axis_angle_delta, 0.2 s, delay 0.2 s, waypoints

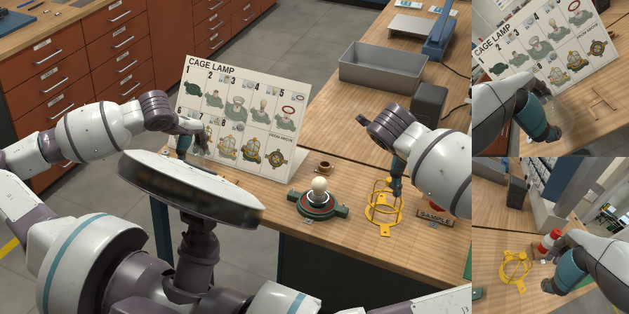R 699 -281 169, 0 0 -100, 80 -60 0, 46, tips 22 25 153, 34 91 155, 10 91 154. L 676 333 68, 1 0 -100, -100 1 -1, 68, tips 22 -14 153, 34 -103 155, 9 -103 155. Base. Camera -391 -361 1021, 71 36 -60, 45 -89 -1

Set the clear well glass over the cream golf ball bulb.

right position: 0.0 0.0 0.0; rotation: -0.95 0.22 0.24 0.3; thumb: 0.0 -0.1 0.0; index: 0.0 -0.1 0.0; middle: -0.1 0.1 0.0
left position: -0.1 -0.2 0.6; rotation: 0.46 0.88 -0.12 0.1; gripper: 5.3; thumb: 0.1 -1.8 -0.1; index: -0.1 0.9 0.0; middle: 0.0 1.0 -0.1
base: 0.0 0.1 0.0
